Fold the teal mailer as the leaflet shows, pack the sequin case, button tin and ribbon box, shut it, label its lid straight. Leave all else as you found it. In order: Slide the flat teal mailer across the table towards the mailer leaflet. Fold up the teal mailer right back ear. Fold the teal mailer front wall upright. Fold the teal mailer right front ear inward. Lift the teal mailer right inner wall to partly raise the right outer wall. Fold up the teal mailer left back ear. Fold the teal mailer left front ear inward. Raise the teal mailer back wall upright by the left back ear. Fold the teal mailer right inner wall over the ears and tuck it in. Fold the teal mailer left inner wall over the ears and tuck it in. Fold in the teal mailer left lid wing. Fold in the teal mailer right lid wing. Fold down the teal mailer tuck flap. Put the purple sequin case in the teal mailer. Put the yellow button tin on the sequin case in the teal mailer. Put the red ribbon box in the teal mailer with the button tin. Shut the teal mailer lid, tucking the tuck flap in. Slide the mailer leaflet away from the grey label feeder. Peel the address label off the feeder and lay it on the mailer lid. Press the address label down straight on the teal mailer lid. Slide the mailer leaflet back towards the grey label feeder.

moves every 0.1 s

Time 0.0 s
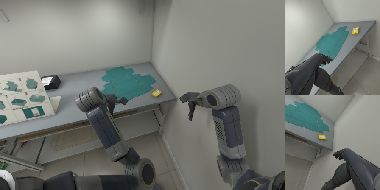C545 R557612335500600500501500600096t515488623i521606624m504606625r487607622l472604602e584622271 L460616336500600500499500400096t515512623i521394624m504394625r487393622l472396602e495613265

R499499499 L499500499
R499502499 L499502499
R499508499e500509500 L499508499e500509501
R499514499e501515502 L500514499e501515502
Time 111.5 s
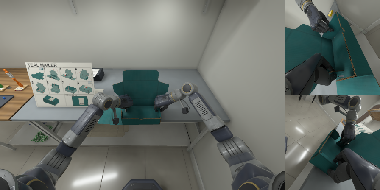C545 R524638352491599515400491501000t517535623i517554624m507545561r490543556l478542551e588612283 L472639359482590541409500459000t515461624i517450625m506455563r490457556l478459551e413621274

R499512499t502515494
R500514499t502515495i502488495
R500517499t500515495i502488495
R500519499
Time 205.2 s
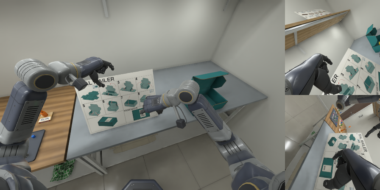C546 R509614330499594534400500498050t515503624i516591626m506544574r490540566l479539559e588611284 L459571350525586544457550425049t515497625i515409625m506457574r490460566l478461559e389595276

B507534490
B505528492
B504521494
B503515496
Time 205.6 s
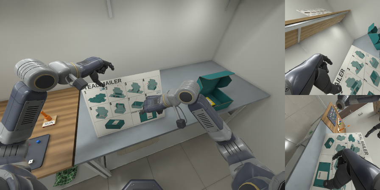C546 R509614330499594534400500498050t515503624i516591626m506544574r490540566l479539559e587611284 L459571350525586544457550425049t515497625i515409625m506457574r490460566l478461559e389595276

B502509497
hold
hold
hold
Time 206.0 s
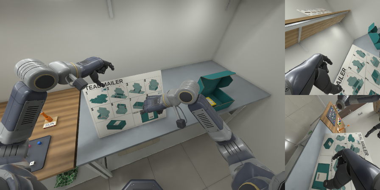C546 R509614330499594534400500498050t515503624i516591626m506544574r490540566l479539559e587611284 L459571350525586544457550425049t515497625i515409625m506457574r490460566l478461559e389595276

hold
hold
L481493505493499496500
L462486511487498492500
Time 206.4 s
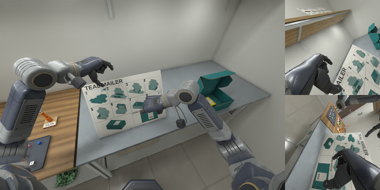C546 R509614330499594534400500498050t515503624i516591626m506544574r490540566l479539559e587611284 L455570351527588540458548423049t515497625i515409625m506457574r490460566l478461559e388594276

L455485514485497491500
L455489516486497492500
L458498519489498493500e496488502
L463508522491499495500e498493502
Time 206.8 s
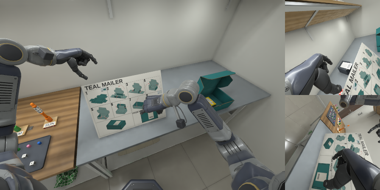C546 R509614330499594534400500498050t515503624i516591626m506544574r490540566l479539559e587611284 L436567358537590523467536413049t515497625i515409625m506457574r490460566l478461559e385587276

L467518525494499496500e502499504
L472525527495499497500
L478531526495499498500
L486535524495498497500
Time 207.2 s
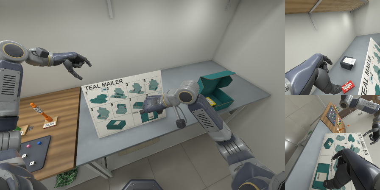C546 R509614330499594534400500498050t515503624i516591626m506544574r490540566l479539559e587611284 L424577369542590515469529409049t515497625i515409625m506457574r490460566l478461559e387588279

L496538519494498496500
L506541515493498496500
L512544513492498496500e511513506
L516545511491498495500e512513506
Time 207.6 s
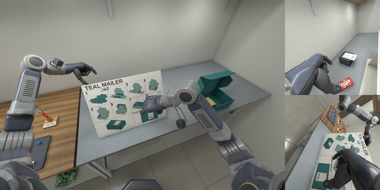C546 R509614330499594534400500498050t515503624i516591626m506544574r490540566l479539559e587611284 L425596376548588506473521406049t515497625i515409625m506457574r490460566l478461559e392594282

L518545511492498495500e514513507
L518546511492499495500e515512508
L517546511491499495500
L517545511491498495500
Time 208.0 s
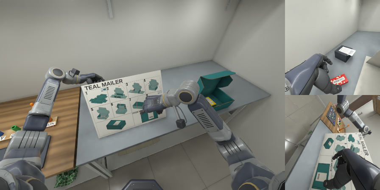C546 R509613330499594534400500498050t515503624i516591626m506544574r490540566l479539559e587611284 L432616381555584495476510403049t515497625i515409625m506457574r490460566l478461559e398599285

L518545510491498495500
L516542509492498495500
L510526505
L504508501
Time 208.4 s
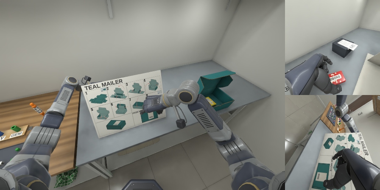C546 R509613330499594534400500498050t515503624i516591626m506544574r490540566l479539559e587611284 L439633385560579487479500402049t515497625i515409625m506457574r490460566l478461559e405602289

hold
L500498499500500500500
L500498499
hold
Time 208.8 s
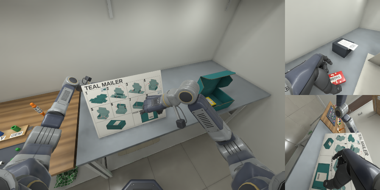C546 R509613330499594534400500498050t515503624i516591626m506544574r490540566l479539559e587611284 L439633385560579487479500402049t515497625i515409625m506457574r490460566l478461559e406602290

L500501499t500497500i500504500
L499512498t500496500
L498523498t500496500i500504500
L499526498t500496500i500505500
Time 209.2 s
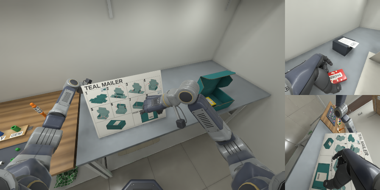C546 R509613330499594534400500498050t515503624i516591626m506544574r490540566l479539559e587611284 L438639385560579487479500402044t515494625i515413625m506457574r490460566l478461559e407603289

L501522499t500496500e504502501
L501514499t500496500i500505500
L500507499t500497500i500505500
L500502499t500497500i500505500
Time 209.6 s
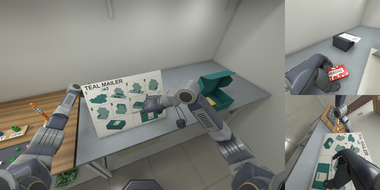C546 R509613330499594534400500498050t515503624i516591626m506544574r490540566l479539559e587611284 L438646385561579487479500402037t515490625i515419626m506457574r490460566l478461559e408604289

Lt500497500i500505500
Lt500497500i500505500
Lt500496500i500505500
Lt500496500i500505500
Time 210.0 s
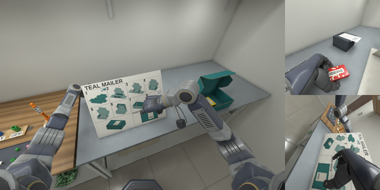C546 R509613330499594534400500498050t515503624i516591626m506544574r490540566l479539559e587611284 L438646385560579487479500402031t516486625i515425626m506457574r490460566l478461559e408604290

Lt500496500i500505500
Lt499495500i500506500
Lt499497499i500503499
Lt500492499i501508498m500500498r500500498l501499499
Lt500486498i501513497m500500497r500500497l501500497
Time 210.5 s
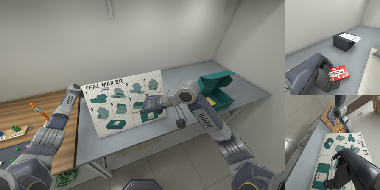C546 R509613330499594534400500498050t515503624i516591626m506544574r490540566l479539559e587611284 L438646385560579487479500402027t516484624i515428625m507457574r490460566l479461559e408604290

Lm500500497l501500497
L501498499t500485498i501513497m500500497r500500497l501500497
L501491499t500488498i501510498m500500497r500500497
L500481499t500490499i501508499m500500497r500500497l500500498
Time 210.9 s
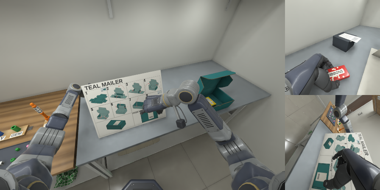C546 R509613330499594534400500498050t515503624i516591626m506544574r490540566l479539559e587611284 L438645385560579487479500402026t515484624i515429625m507457569r490460562l479461556e408604289

L500471499t500493499i501506499m500500497r500500497l500500498
L501467498t500495499i501505499m500500497l500500498
L501478498r500499498l500499498
Lm500499498
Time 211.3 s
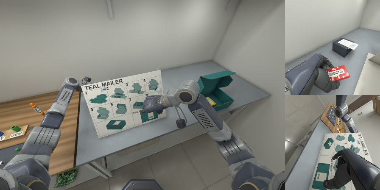C546 R509613330499594534400500498050t515503624i516591626m506544574r490540566l479539559e587611284 L438633385560579487479500402027t515484624i515428625m507457566r491460559l479460553e405602289

Lr499498499
Lt500492499i501507499l500499500
Lt500491499i501508498m500500499r499499499l500499499
Lt501489499i502510498r500499498
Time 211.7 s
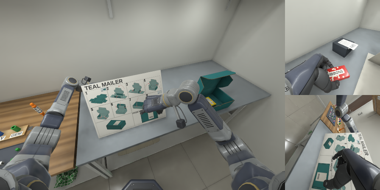C546 R509613330499594534400500498050t515503624i516591626m506544574r490540566l479539559e587611284 L438633385560579487479500402027t515484624i515428625m507456565r490458558l479459553e405602289

L500498499t501488499i501511498m500499499
L500498500t501486498i501512497m500499499r500499499
Lt501486498i501513497
L501499499t501491499i501509499m500500499r500499499l500499499
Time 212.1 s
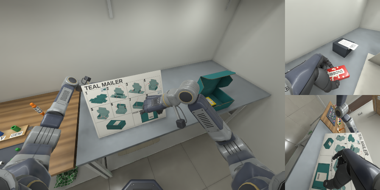C546 R509613330499594534400500498050t515503624i516591626m506544574r490540566l479539559e587611284 L438633385560579487479500402026t515483624i515429625m507455563r490457556l478459552e405601290

Lt501495499i501505499
Lm500501501r500500501l500500501
L497488496502500501500
L492469492506501504500t500493499i501506499
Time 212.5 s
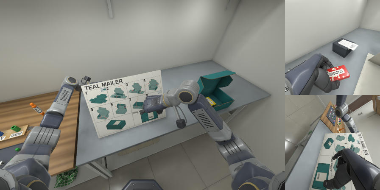C546 R509613330499594534400500498050t515503624i516591626m506544574r490540566l479539559e587611284 L438633385560579487479500402027t516484624i515428625m507455563r490457556l478458551e404601289

L487455489508501505500t500492499i501508499e482492490
L485452487509501505500t500490499i501509498r500500499l501500499e481489490
L485453487509502505500t501489499i501511498m500499499
L485453487509502505500t501487499i501512498
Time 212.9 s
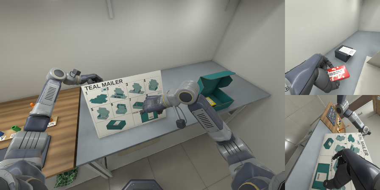C546 R509614330499594534400500498050t515503624i516591626m506544574r490540566l479539559e587611284 L431612381553585498476512404026t515484624i515429625m507455564r490457557l478458551e397598284

L485453487508502505500t501486498i502513497
L486453486508502505500
L488453485509502505500t500491499i501509498e486484494
L488453485509502506500t500495499i500505499e486482494
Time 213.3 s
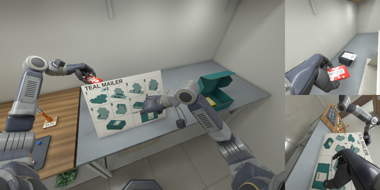C546 R509614330499594534400500498050t515503624i516591626m506544574r490540566l479539559e587611284 L424592375546588508473523407026t515483624i515429625m507455563r490457556l479458551e391593281

L483467480510502507500m500501501l500500501e488494488
L475493471513502508500r500500501e491515473
L469512465515503508500t501492499i501507499e495530461
L466517464516503508500t501490499i501508499e501532459
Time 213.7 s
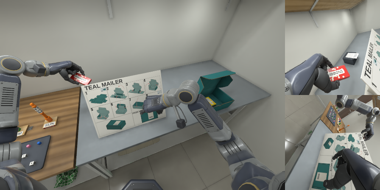C546 R509613330499594534400500498050t515503624i516591626m506544574r490540566l479539559e587611284 L413586364536590524466537413027t515484624i515429625m507456564r490457557l478458552e386597269

L467517464515503509500t501489499i502510498m500499499r500500499l500500499
L468517464515503510500t501488499i502511498
L476513472512503508500t501487498i502513497
L489506487t501486498r499499499
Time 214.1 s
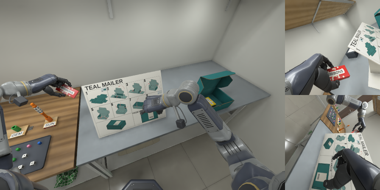C545 R509614330499594534400500498050t515503624i516591626m506544574r490540566l479539559e587611284 L400593352526587541458549423027t516483624i516429625m507455563r490458556l478458551e391610254

L498501497t501489499i501511498
Lt500493499i500507499
Lt500495499i500505499
Lm500501501r500501501l501500501 B498499502
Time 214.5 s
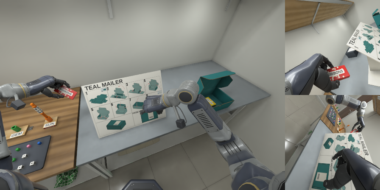C546 R509614330499594534400500498050t515503624i516591626m506544574r490540566l479539559e587611284 L398594350525587543456550425027t516484624i515428625m507455563r489457556l478458551e391610253

Lm500501502 B490495508
Lt501493499i501506499 B480489516
Lt501491499i501508499 B469483524
Lt501490499i501509498m500499499r500499499 B460478531
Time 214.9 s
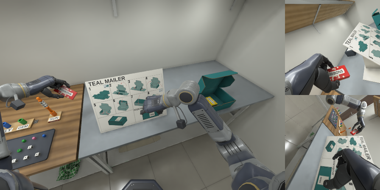C546 R509614329499594534400500498050t515503624i516591626m506544574r490540566l479539559e588611282 L399594349526587542456550425027t516484624i515428625m507456565r490458557l478458552e391610252

Lt501489499i501511498l500500499 B453473537
Lt500487499i501512498m500500498 B449470542
Lt501486498i502513497m500500499 B447469544
Lt500488499i501511498 B446468545
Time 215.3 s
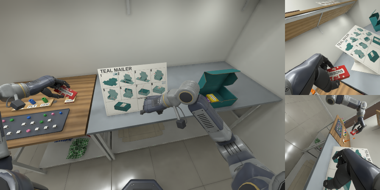C545 R509614330499594534400500498050t515503624i516591626m506544574r490540566l479539559e587611284 L399594350525587543456550425026t516483624i515429625m507455563r490457556l478458551e391610254

Lt500493499i500507499 B446469544
Lt500495499i500505499 B448470542
Lm500500501r500500501l501500501 B453473538
B461477532
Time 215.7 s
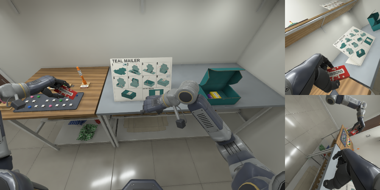C545 R509614330499594534400500498050t515503624i516591626m506544574r490540566l479539559e588611284 L398594351525587543456550425027t516484624i515428625m507455563r490457556l478458551e392610250

Lm500501502r500501501 B469483525
L500501502500500500500t500493499i501506499 B478488518
Lt500491499i501508499m499500500 B488494510
Lt500490499i501509498m500499499r500499499 B498497502
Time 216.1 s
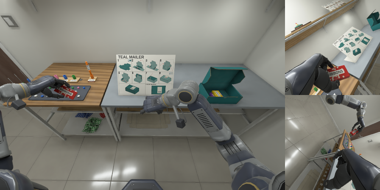C545 R509614331499594534400500498050t515503624i516591626m506544574r490540566l479539559e587611285 L398594351525587543457550425027t516484624i515428625m506456565r490458557l479458552e390610255

Lt501489499i502511498m500499498l500500499 B503492495
L501500502t500493500i501506499 B505483491
Lt501494499i501505499m500501500 B506473487
Lt500494499m500501501r500501501l500500501 B508464483
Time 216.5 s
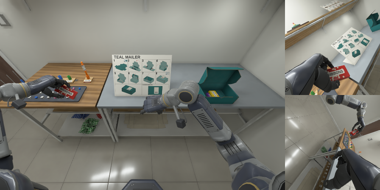C546 R510614330500594534400500498050t515503624i516591626m506544574r490540566l479539559e591611283 L399595351526587543457550425027t516484624i515429625m506455563r490457557l478458551e395610255

L504497497 B509456479
Lt500493499i500506499m500500501 B511450476
Lt501492500i501508499 B512444474
Lt501490499i501509498m500499499r500499499l501500499 B514440472
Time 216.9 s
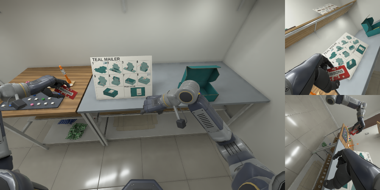C545 R509614330499594534400500498050t515503624i516591626m506544574r490540566l479539559e588611284 L399594351526587543457550425027t516484624i515428625m506456564r490458558l478458552e391610254

Lt501489499i501511498 B514436470
Lt500493499i500506499l500500499 B514434468
Lt500494499i500505499 B514434468
Li501505499m500501501l500500501 B514435468
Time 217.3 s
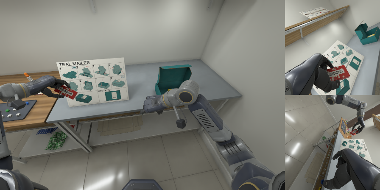C546 R509614330499594534400500498050t515503624i516591626m506544574r490540566l479539559e587611284 L399594350525587543456550425027t516484624i515428625m506455563r490457557l478458551e390610253

Lr500501501 B514436469
Li501506499 B514439471
Lt500492499i501508499 B513444473
Lt500490499i501509498m500499499r500499499l501500499 B511449476
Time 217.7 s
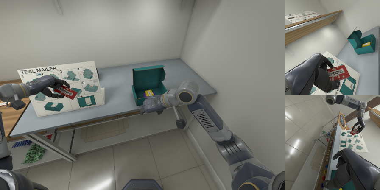C546 R509614330499594534400500498050t515503624i516591626m506544574r490540566l479539559e590611284 L398594350525587543456550425027t516484624i515428625m506456564r490458558l478459552e393610255

Lt500489499i501511498 B510456479
Lt501487498i502512497l500500499 B508464483
Lt501486498i502513497 B506472486
Lt501491499i501509499r499500499 B504481490
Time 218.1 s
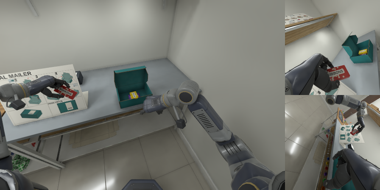C546 R509614330499594534400499498050t515503624i516591626m506544574r490540566l479539559e586611284 L398594350525587543456550425026t516483624i516429625m506455563r490457557l478459551e390610253

Lt500492499i500507499 B503490495
Lt501491499i501509499
Lt500495499i500505499
Lm500501501r500500501l501500501
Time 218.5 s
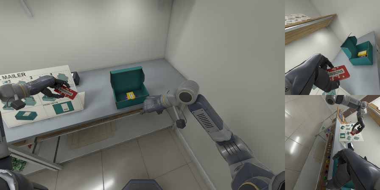C546 R509614330499594534400500498050t515503624i516591626m506544574r490540566l479539559e587611284 L398594350525587543457550425027t516484624i515428626m506455563r489457556l478459551e391610253

hold
Lt500494500
hold
hold
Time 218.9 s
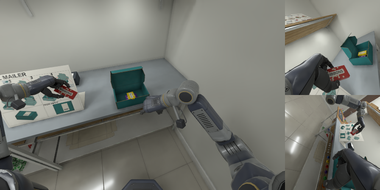C546 R509614330499594534400500498050t515503624i516591626m506544574r490540566l479539559e587611284 L398594350525587543457550425027t516484624i515428625m506456564r490457557l478459552e391610254

hold
L520506503496496496500
L541512507492492492500
L550514510491490491500
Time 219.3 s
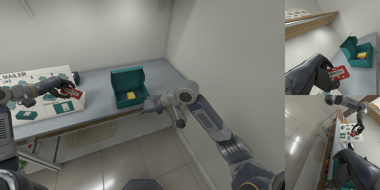C545 R509614330499594534400500498050t515503624i516591626m506544574r490540566l479539559e587611284 L407597352528588539464548420027t516484625i515428625m506456564r490457557l478459552e394613254

L549514510491489490500t500492499i501507499
L548514509491489490500t500494499i501506499e514511506
L548514509491489490500t500492499i501507499e513509508
L548514509491489490500t500493499i501506499e514508511
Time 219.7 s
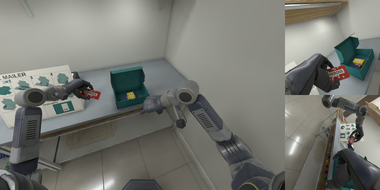C545 R509614330499594534400500498050t515503624i516591626m506544574r490540566l479539559e587611284 L428604357535588532485539409027t515484624i515428625m506456564r490457557l478459552e400618257

L548514509491489490500t500494499
L547514509491489490500
L547515509491489490500m500500501
L547515509491489490500r500501501
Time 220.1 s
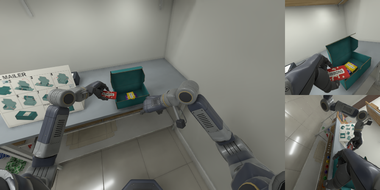C546 R509614330499594534400500498050t515503624i516591626m506544574r490540566l479539559e587611284 L447609360543586527503528404027t515484624i515428625m506456564r490457557l478459552e408622263

L547515509491489490500l500500501
L547515509491489490500e517501520
L547514509491489490500e517499521
L547514509491489490500e520499522
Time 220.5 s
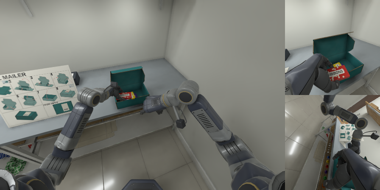C546 R509614330499594534400500498050t515503624i516591626m506544574r490540566l479539559e587611284 L468616364551583523522513403027t515484624i515428625m506456565r490458558l478459553e416623272

L544514508492490490500e520498520
L526508505495494494500e512498512
L508502501
hold
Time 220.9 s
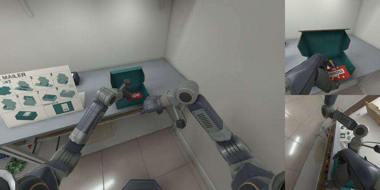C546 R509614330499594534400500498050t515503624i516591626m506544574r490540566l479539559e587611284 L483621368558579521534500406027t515484624i515428625m506456565r490458558l478459553e421622277

L499499498
hold
hold
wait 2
L499500499
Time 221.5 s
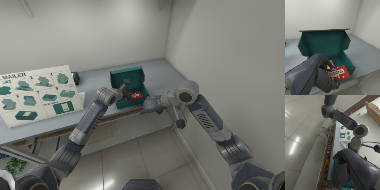C546 R509614330499594534400500498050t515503624i516591626m506544574r490540566l479539559e587611284 L483621367558579521534500406027t515484624i515428625m506456565r490458558l478459553e421622277

hold
hold
L500499499
L497500508
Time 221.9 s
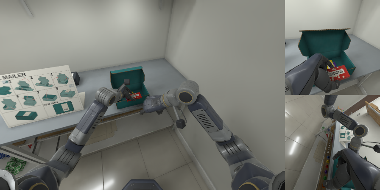C546 R509614330499594534400500498050t515503624i516591626m506544574r490540566l479539559e587611284 L482621368558579521534500406027t515484624i515428625m506456565r490458558l478459553e421622277

L492501523
L488502533
L487503536t501493500
L489507531t501492499i501508498m500500499r500499499l501500499
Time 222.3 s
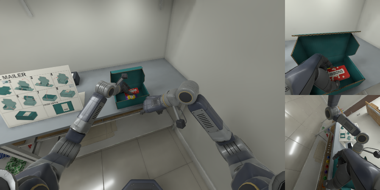C546 R509614330499594534400500498050t515503624i516591626m506544574r490540566l479539559e587611284 L478623382558579521533500406027t515484624i515428625m506456565r490458558l478459553e420617284

L492514522t501490499i501509498r500499498
L494521513t500489498i501511498m500499498l500500499e500499502
L497526506t501487498i502512498e501504497
L499525502t501486498i502513497e503506494
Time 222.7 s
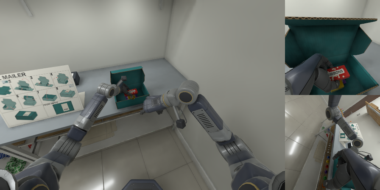C546 R509614330499594534400500498050t515503624i516591626m506544574r490540566l479539559e587611284 L476633388558579521533500406026t516483624i515429625m506455563r490457557l478459552e421617285

L500519500t500491499i501509498l500500499e503505495
L500511499t500495500i500505499l501500500
Lm500501501
Lr500500501l501500501
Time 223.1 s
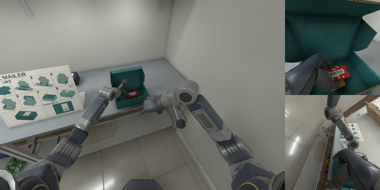C546 R509614330499594534400500498050t515503624i516591626m506544574r490540566l479539559e587611284 L476637388558579521533500406027t515484625i515428625m506455563r490457556l478459551e421618283

Lm500501502
hold
Lt500497500i500503500m500499500
Lt500500499i500501500m500500499r500500499
Lt500502500i500499500m500500499
